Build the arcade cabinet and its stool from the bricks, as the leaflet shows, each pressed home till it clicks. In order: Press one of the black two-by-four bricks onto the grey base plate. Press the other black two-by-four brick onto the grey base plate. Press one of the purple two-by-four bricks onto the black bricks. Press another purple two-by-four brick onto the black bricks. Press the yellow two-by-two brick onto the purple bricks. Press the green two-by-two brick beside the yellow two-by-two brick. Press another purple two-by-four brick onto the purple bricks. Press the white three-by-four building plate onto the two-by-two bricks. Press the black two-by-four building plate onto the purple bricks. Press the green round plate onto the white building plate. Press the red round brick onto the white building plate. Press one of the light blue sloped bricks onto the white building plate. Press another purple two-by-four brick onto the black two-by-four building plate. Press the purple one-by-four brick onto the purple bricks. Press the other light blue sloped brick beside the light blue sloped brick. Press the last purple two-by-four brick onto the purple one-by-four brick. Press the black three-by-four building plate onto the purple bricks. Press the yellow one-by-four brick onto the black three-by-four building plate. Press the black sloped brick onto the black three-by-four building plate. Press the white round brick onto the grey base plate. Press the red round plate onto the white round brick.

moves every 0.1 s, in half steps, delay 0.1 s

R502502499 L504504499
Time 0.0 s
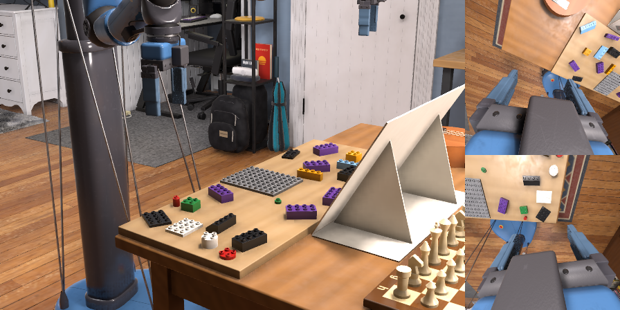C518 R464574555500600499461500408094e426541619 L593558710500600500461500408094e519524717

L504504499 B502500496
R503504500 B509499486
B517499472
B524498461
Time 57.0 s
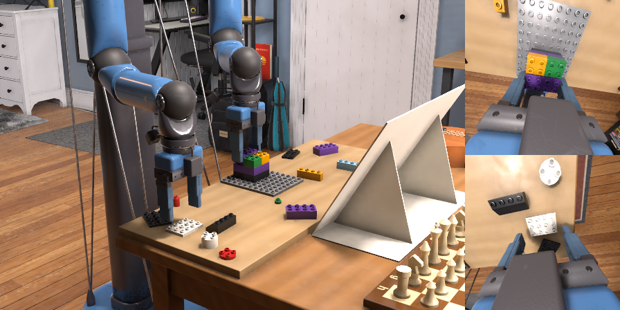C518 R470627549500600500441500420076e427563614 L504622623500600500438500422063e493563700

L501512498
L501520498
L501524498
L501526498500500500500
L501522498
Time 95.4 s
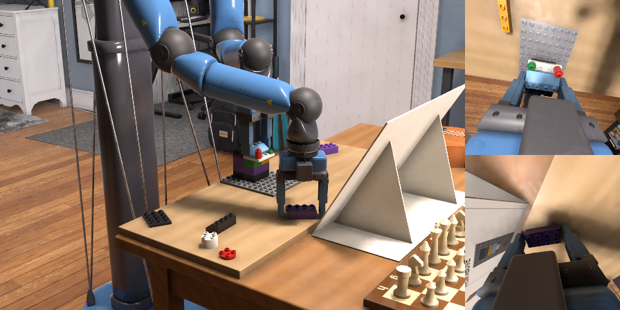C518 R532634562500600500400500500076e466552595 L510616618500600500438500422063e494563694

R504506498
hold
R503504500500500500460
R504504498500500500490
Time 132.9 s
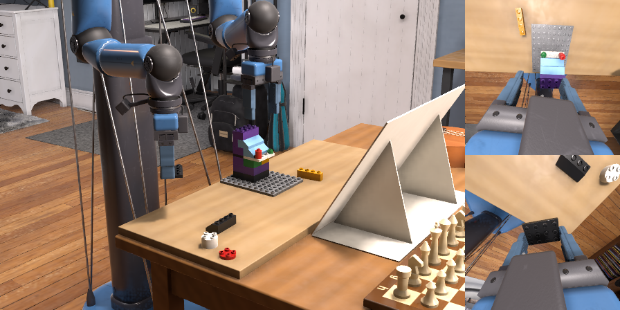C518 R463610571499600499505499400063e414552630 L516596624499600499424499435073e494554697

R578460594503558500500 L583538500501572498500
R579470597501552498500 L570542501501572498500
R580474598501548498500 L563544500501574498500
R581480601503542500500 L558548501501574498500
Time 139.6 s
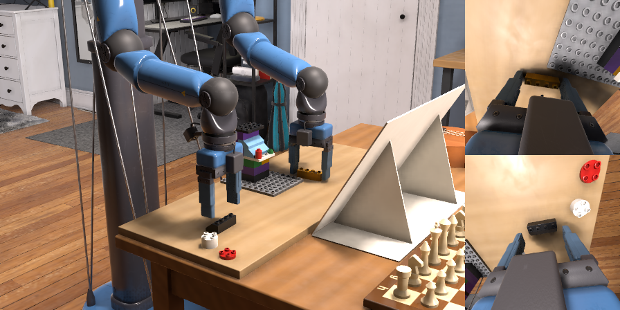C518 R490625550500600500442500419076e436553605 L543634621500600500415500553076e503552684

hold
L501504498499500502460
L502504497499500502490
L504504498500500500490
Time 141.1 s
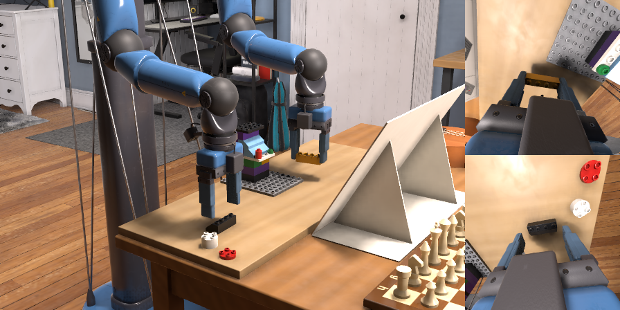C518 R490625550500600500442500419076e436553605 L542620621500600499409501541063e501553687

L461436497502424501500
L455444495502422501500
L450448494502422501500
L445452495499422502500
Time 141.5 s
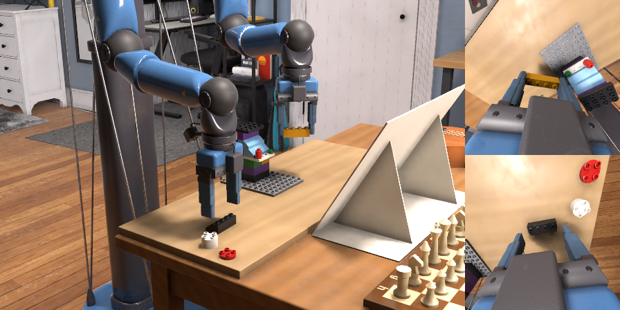C518 R490625550500600500442500419076e436553605 L533604620501600500401501487063e498554690

L436458497499424502500
L425470496502430501500
L420484492502438501500
L436508494499460502500
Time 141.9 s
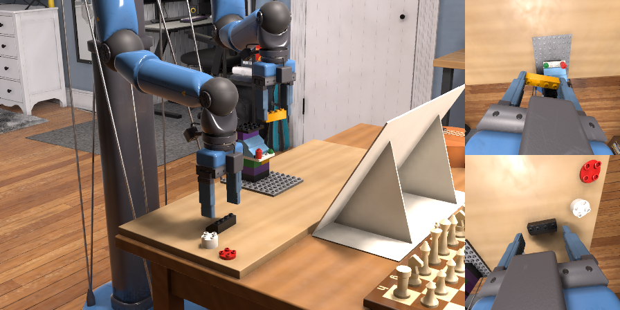C518 R490625550500600500442500419076e436553605 L518595620501600500424501435063e496554692

L461528497499482502500
L484524498500494503500
L497510498
hold
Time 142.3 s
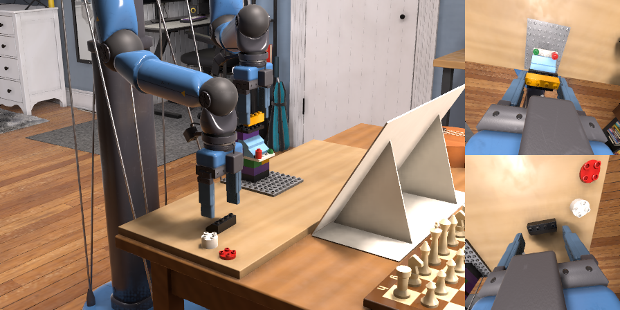C518 R490625550500600500442500419076e436553605 L508597619500600500438500422063e494554695

L501504498500500500500
hold
L502506497
L502510497
L504512498
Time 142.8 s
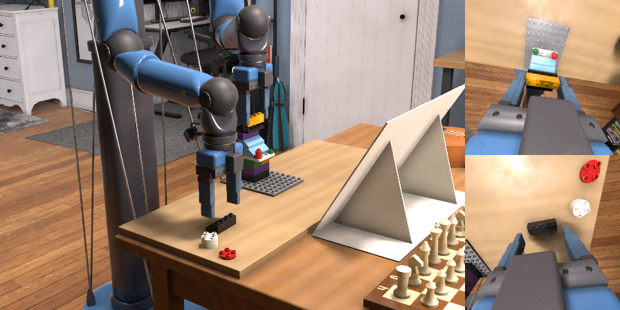C518 R490625550500600500442500419076e436553605 L508598619500600500438500422063e494554695

L503512500
L501510498
hold
hold
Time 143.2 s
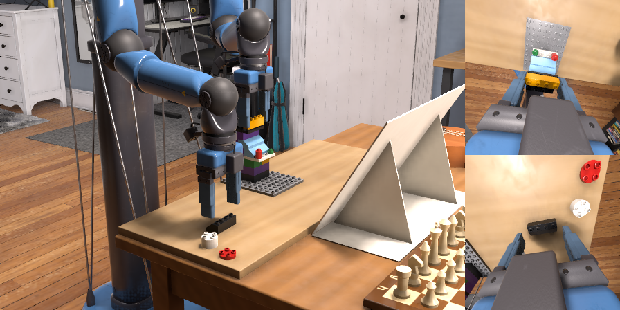C518 R490625550500600500442500419076e437553605 L508599619500600500438500422063e494554695

L501510498
L501514498
L501516498
L501516498
hold
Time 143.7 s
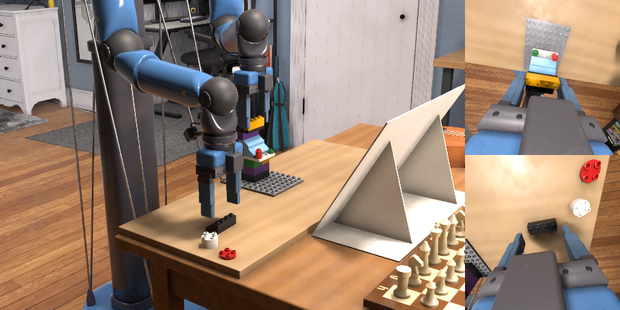C518 R490625550500600500442500419076e437553605 L508600619500600500438500422063e494554695

hold
R502516497 L501510498
R502528497 L501506498
R501534498
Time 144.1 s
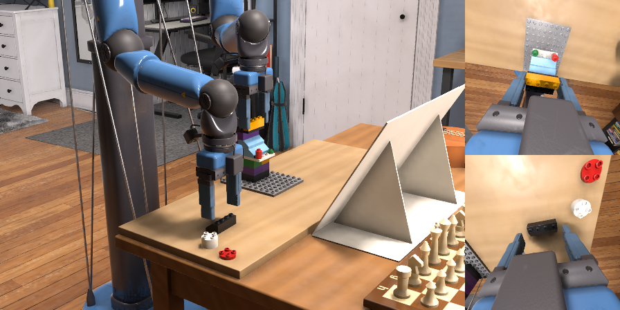C518 R490627550500600500442500419076e437553604 L508600619500600500438500422063e494554695

R501532498
R501526498500498500500
R503518500
R503514500
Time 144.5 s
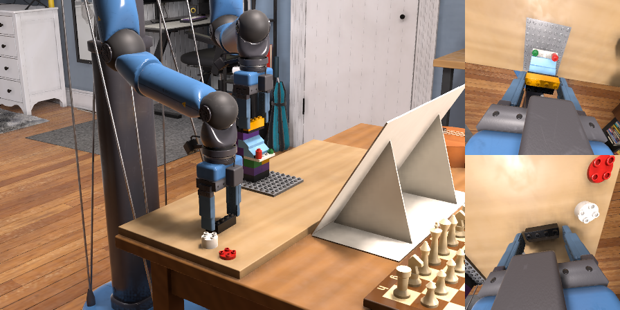C518 R490632550500600500443500418076e438553603 L508600619500600500438500422063e494554695

hold
R502506497
R502506497500500500460 L501506498500500500510
R501506498502500501460
R501504498502500501460
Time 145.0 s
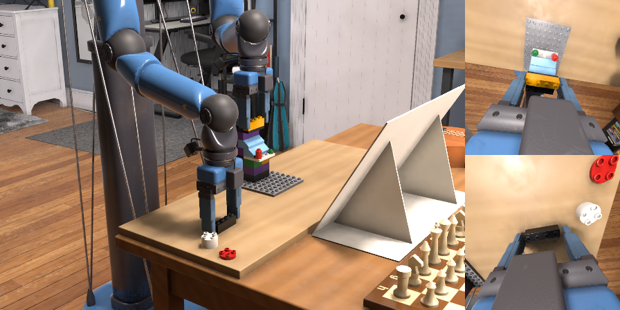C518 R490634550500600500443500418076e438553603 L508600619500600500438500422063e494554695

hold
R502504497500500500460
R501504498500500500460
R503504500500500500490
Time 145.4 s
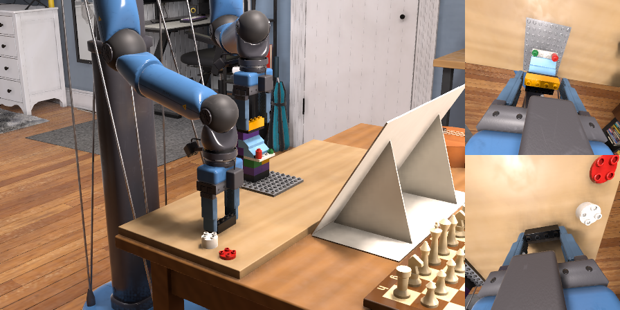C518 R490634550500600500443500418063e438553603 L508600619500600500438500422073e494554695

R503504500500500500490
R503504500500500500490
R501504498
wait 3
R503468502 L501482498
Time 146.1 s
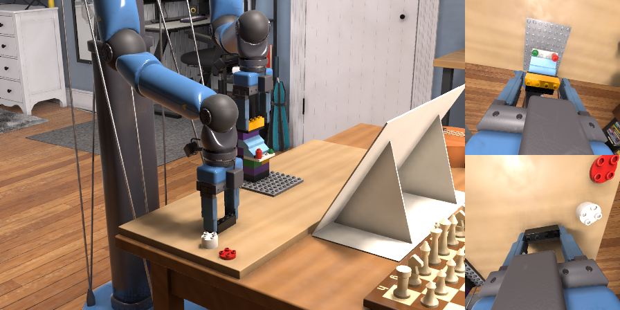C518 R490634550500600500443500418063e438553603 L508600619500600500438500422073e494554695

R504430508499502502500 L504460501
R508410530 L513454506
R513404555500502500500 L528460520
R515410579 L555482544
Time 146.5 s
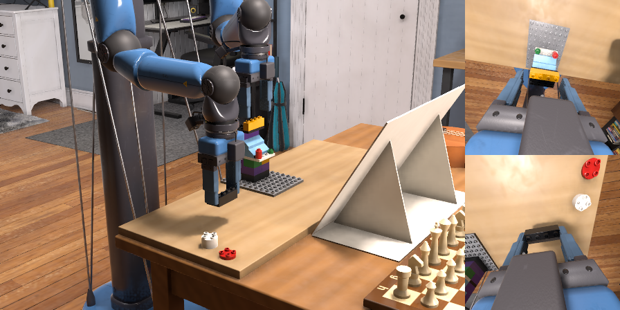C518 R491617555500600499442499419063e435553607 L510592620500600500438500422073e494554694

R518420593502504501500 L580506566
R521430603 L591522576
R523440607502502501500 L592530577
R522450611502502501500 L591534576501498498500
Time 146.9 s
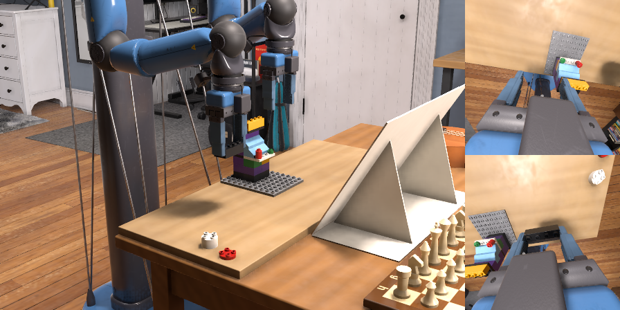C518 R495598579500600499440499420063e428554614 L529593637499600499438499422073e491554702

R523456614 L589536572
R523464617503502500500 L584538569
R525474618 L574538562
R524488615503502500500 L553540542
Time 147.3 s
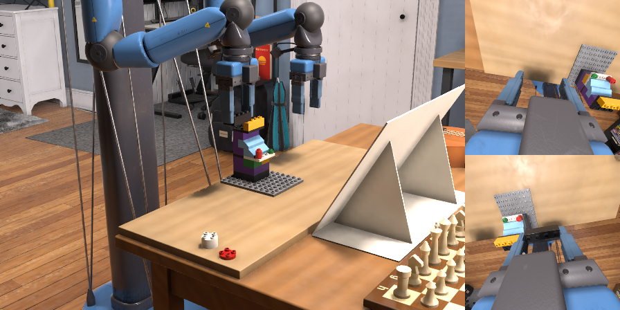C518 R500590601500600499439499421063e426554615 L545600651499600499439499421073e489554703

R521502605 L531538522
R516518578 L516526509
R511526547
R507520522 L501504498
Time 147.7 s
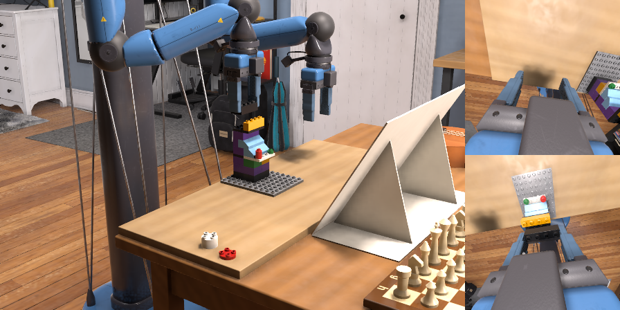C518 R503591621500600499439499421063e428554614 L551605656500600500439500421073e489554702

hold
hold
hold
R502508501
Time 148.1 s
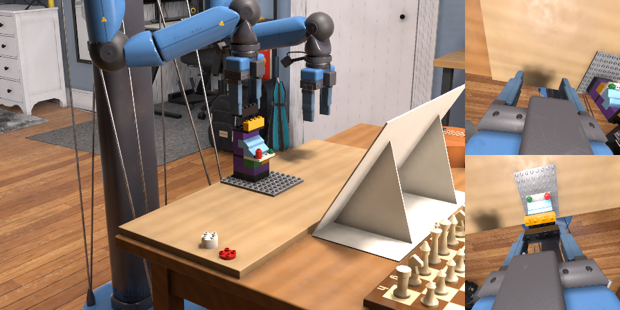C518 R504592623500600500439500421063e428554614 L551605655500600500439500421073e489554702

R502514501502502501500
R503518500
R501522498
R501522498
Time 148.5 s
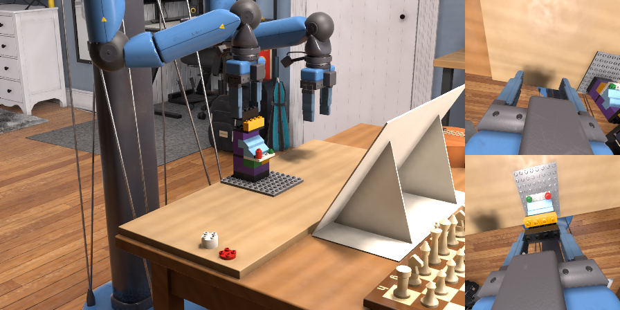C518 R504595623500600501438500422063e428554614 L551605656500600500439500421073e489554702

R504520498
R504518498
R504514498
R502512497
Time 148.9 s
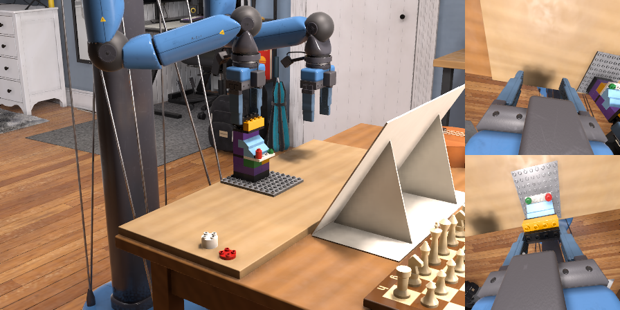C518 R504598623500600501438500422063e428554614 L551605656500600500439500421073e489554702

R502510497
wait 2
R503514500
R503522500
R501526498
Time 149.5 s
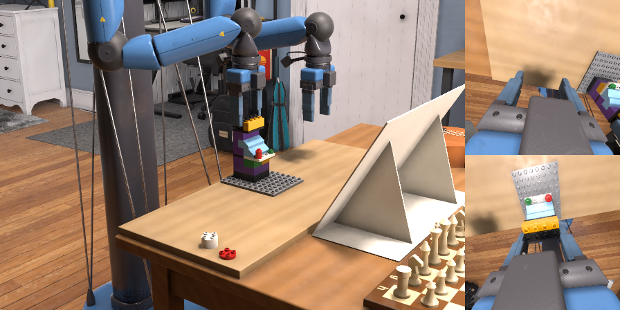C518 R504599623500600500438500422063e428554614 L551605656500600500439500421073e489554702

R501528498
hold
R501524498
hold
hold
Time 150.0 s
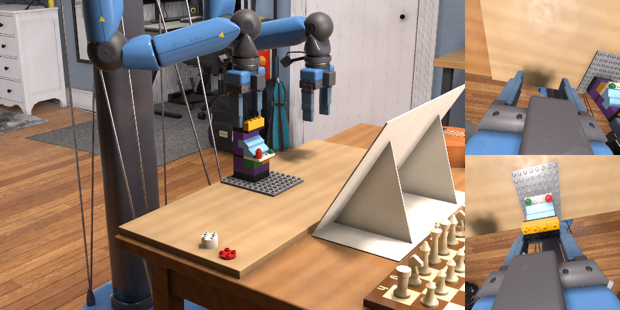C518 R504600623500600500438500422063e428554614 L551605656500600500439500421073e489554702

R501514498
R501508498500500503510
R501506498
hold
L501502498
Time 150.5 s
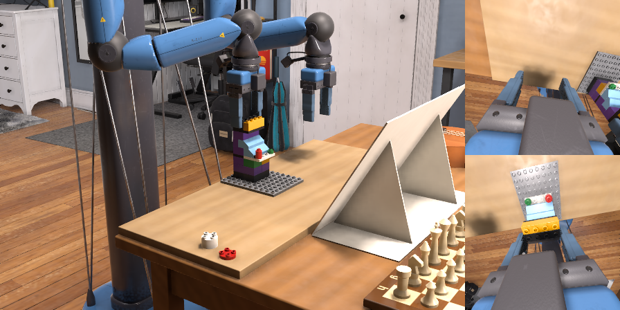C518 R504600623500600500438500422072e427554614 L551606656500600500439500421073e489554702

R503498500500500500500
R503472500
R501450491498498499500
R494458459498494499500
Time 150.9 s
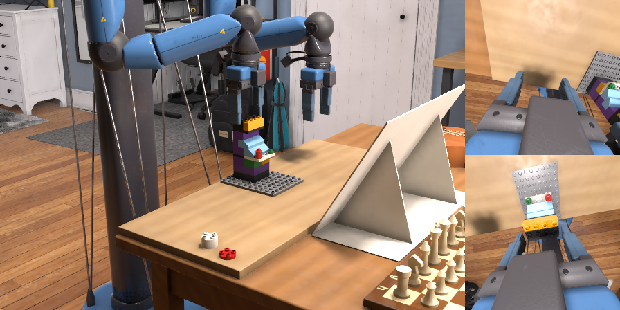C518 R504596623500600500438500421073e428554614 L551605655500600500439500421073e489554702

R486480422500488500471
R480498396500476503500
R478512385499466502500
R477522379500456500500
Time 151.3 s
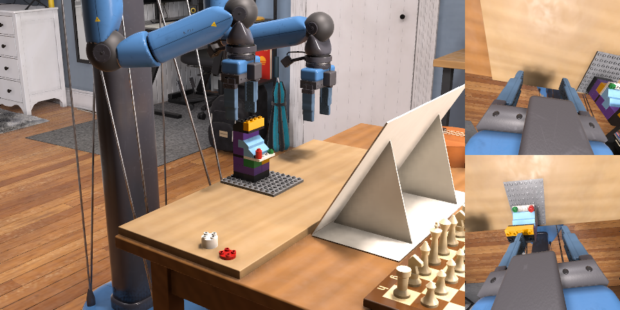C518 R501591605500600500450500414072e426554614 L551605656500600500439500421073e489554702

R477526379500448500500
R479532380497440500500
R481536381497432500500
R480540386497428500500
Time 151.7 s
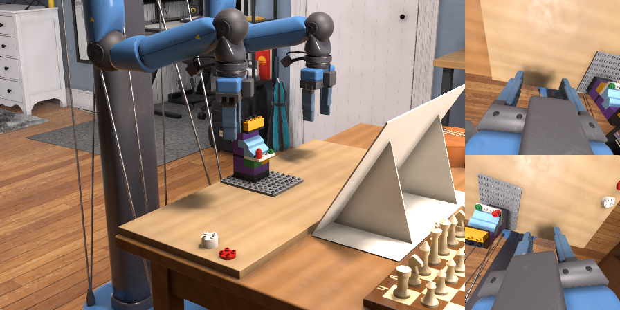C518 R495597579500600501488501401044e427554614 L551605655500600500439500421073e489554702

R481542391498426499500
R483544400498426499500
R483544405497426500500
R484544411497426500500
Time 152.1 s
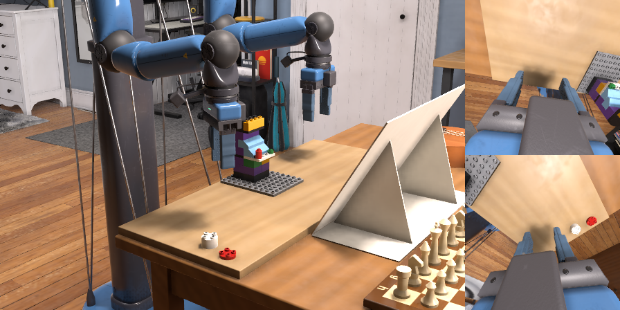C518 R491605557500600501542501409044e433554609 L551605655500600500439500421073e489554702

R487544418498426499500
R488546423498426499500
R489548429497426500500
R490548437497430500500
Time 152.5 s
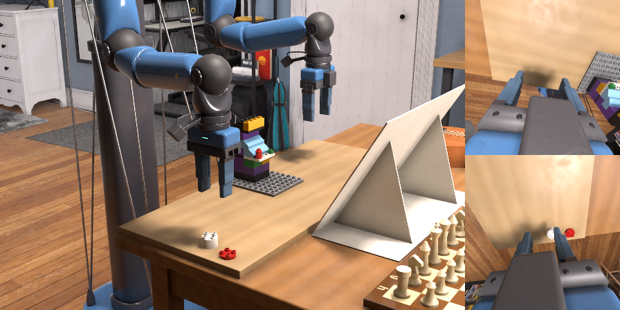C518 R487614539500600500584500446044e438552601 L551605655500600500439500421073e489554702

R492546445498438499500
R495544462500454500500
R498542479500472500500
R500526490498486499500
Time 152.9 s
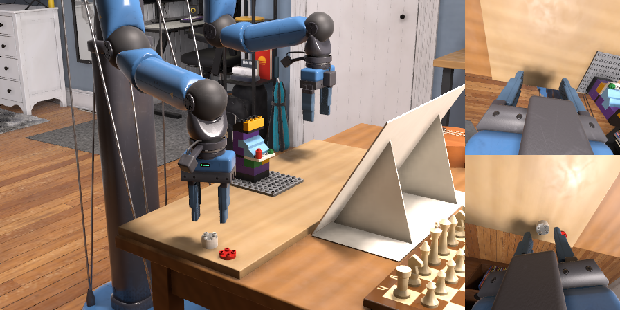C518 R485623530500600501599500484044e442550593 L551605655500600500439500421073e489554702

R501510496
R502504497
hold
R502506497
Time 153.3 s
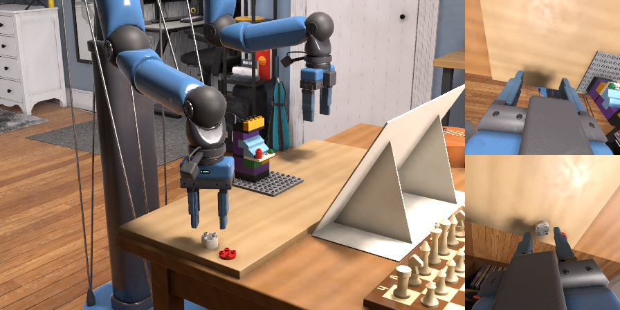C518 R485625529501600500599499487044e442550592 L551605656500600500439500421073e489554702

R502518497
R502528497500500503500
R501532498
R503532500
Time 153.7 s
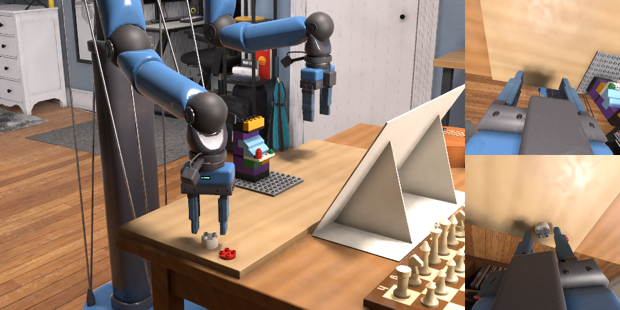C518 R485628529500600500599500487044e443550591 L551605655500600500439500421073e489554702

R501528498
R501520498
R502514497
R504510498
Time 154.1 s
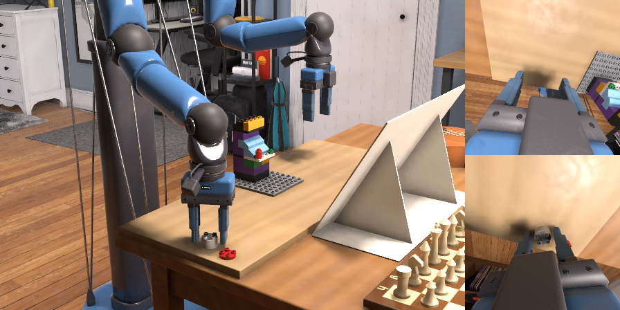C518 R485633529500600500599500487044e444549589 L551605655500600500439500421073e489554702

hold
hold
R501504498500500500460
R501504498500500500460
R501506498500502500460
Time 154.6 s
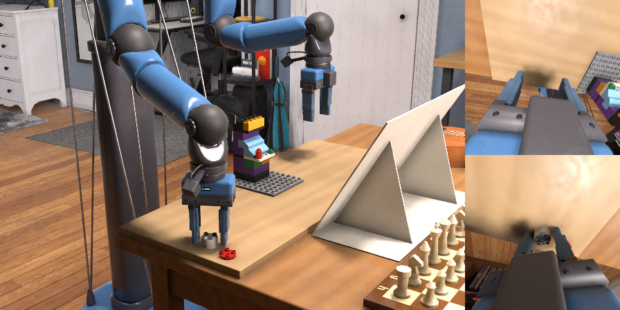C518 R485633529500600500599500487044e444549589 L551605655500600500439500421073e489554702

hold
R502504497500500500469
hold
hold
hold
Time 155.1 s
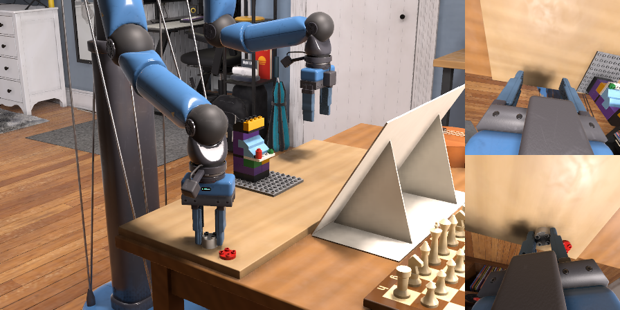C518 R485633529500600500599500487030e444549589 L551605655500600500439500421073e489554702

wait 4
R502506497
hold
hold
hold
R502470501500498500500
R505436506500496500500
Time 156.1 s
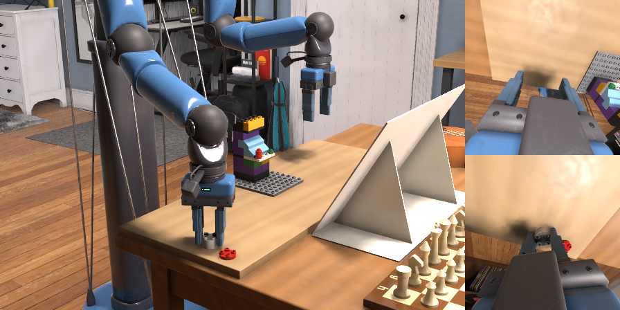C518 R485634529500600500599500487030e444549589 L551605655500600500439500421073e489554702

R516428529500490500500
R528436554502480501500
R540458582502470501500
R551480602502462501500
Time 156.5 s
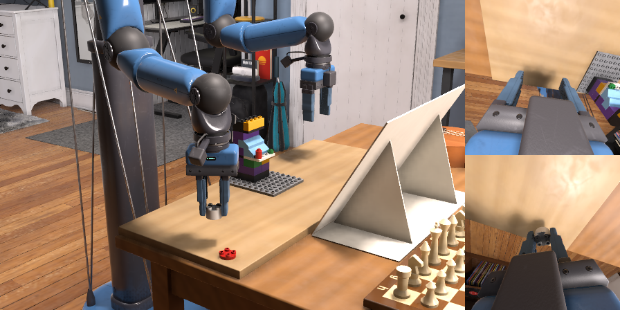C518 R488618535500600499600500495030e441551596 L551605655500600500439500421073e489554702

R555496610502458501500
R555506610503458500500
R555512610503458500500
R554516611503458500500
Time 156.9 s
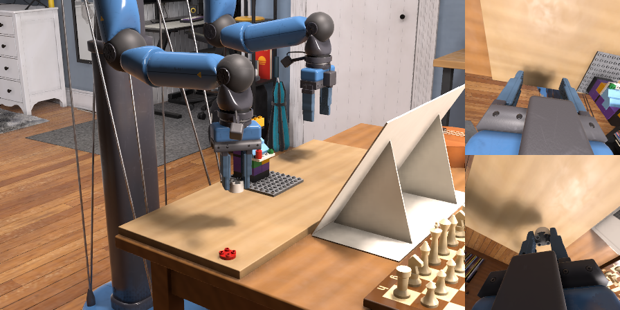C518 R499615558500600499597501525030e438553606 L551605656500600500439500421073e489554702

R555516612501458498500
R555520612501458498500
R554524611503458500500
R553526608503460500500
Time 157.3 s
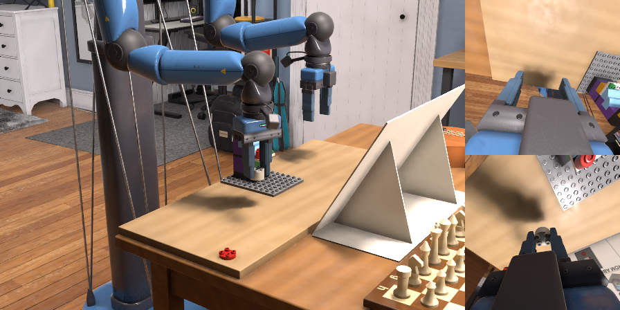C518 R511618582500600499584500554030e438553610 L551605655500600500439500421073e489554702

R552530600502462501500
R544538587500466500500
R529544557501478498500
R514542529503490500500
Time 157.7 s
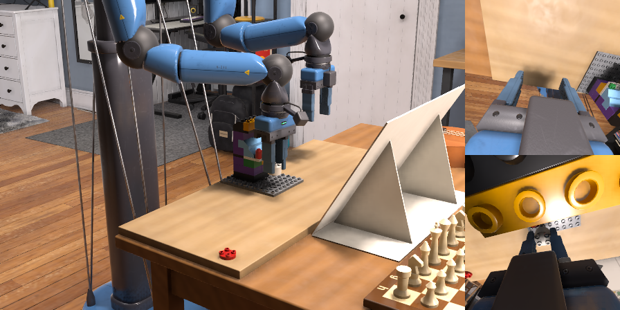C518 R521624604500600499566501575030e445552612 L551605655500600500439500421073e489554702

R508528510
hold
hold
hold
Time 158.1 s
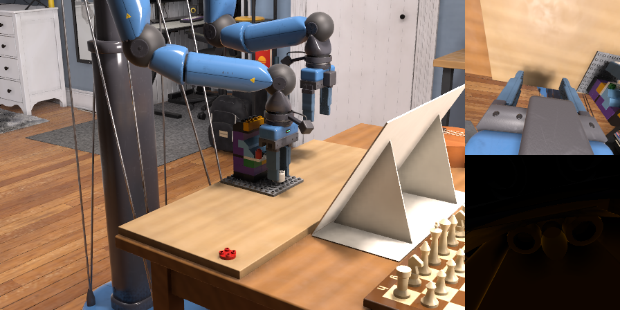C518 R523629608500600500563500578030e448552613 L551605655500600500439500421073e489554702

R502508501
R502510501500498500500
R501512498
R501514498
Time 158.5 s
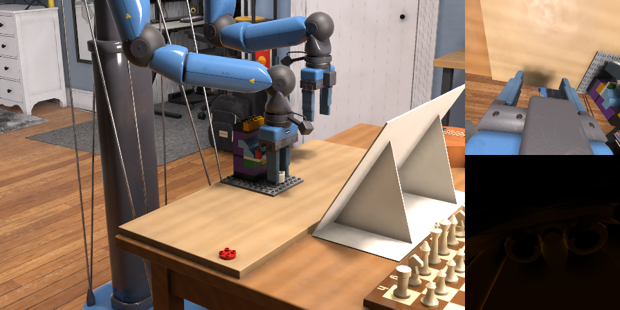C518 R523630608500600500562500578030e448552613 L551605656500600500439500421073e489554702

hold
hold
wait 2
R503512500
R503516500
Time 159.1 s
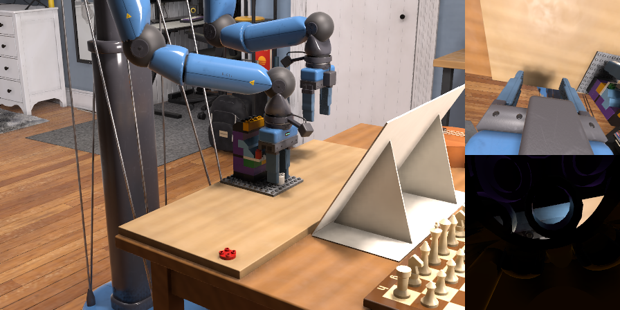C518 R523631608500600500562500578030e448552613 L551605655500600500439500421073e489554702

R503518500
R503518500500500500500
hold
hold
R501512498
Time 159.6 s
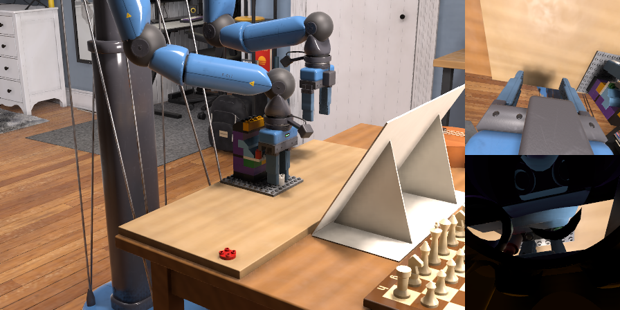C518 R523632608500600500562500578030e449551613 L551605656500600500439500421073e489554702

R501508498500500500510
R503506500
hold
hold
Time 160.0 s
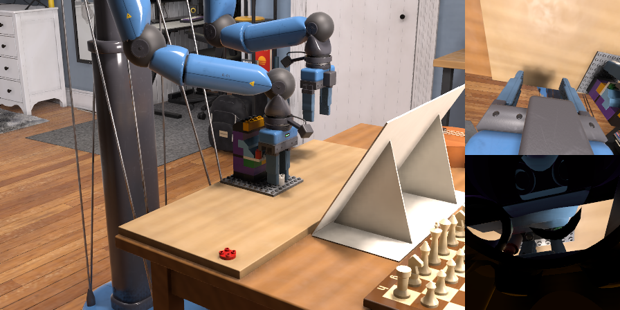C518 R523632608500600500562500578033e448552613 L551605656500600500439500421073e489554702

R502498497
R501474498
R500454493500504500500
R489466456500522500500
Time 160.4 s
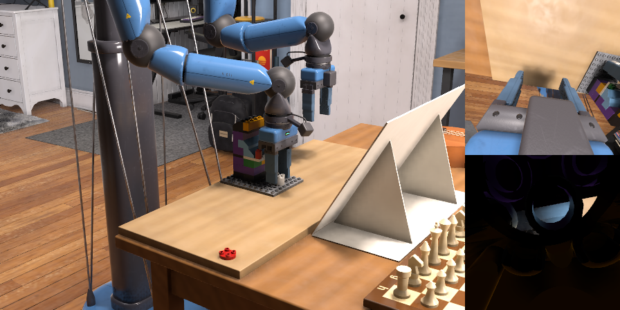C518 R523629608500600500562500578040e447552613 L551605655500600500439500421073e489554702

R475488414502542501488
R467498391502554501500
R465500383500558500500
R465500380499558502500
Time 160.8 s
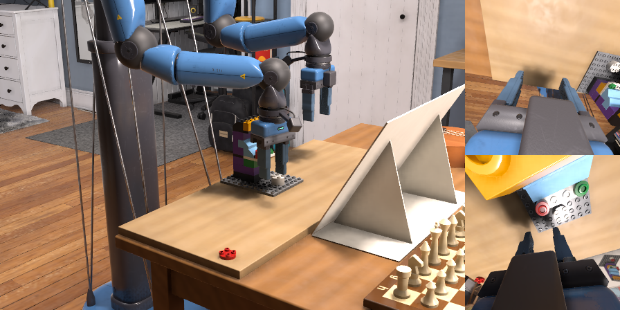C518 R518624593500600501581499559040e443553610 L551605656500600500439500421073e489554702

R464500381499558502500
R464498381499560502500
R464500381499560502500
R465500380497560500500
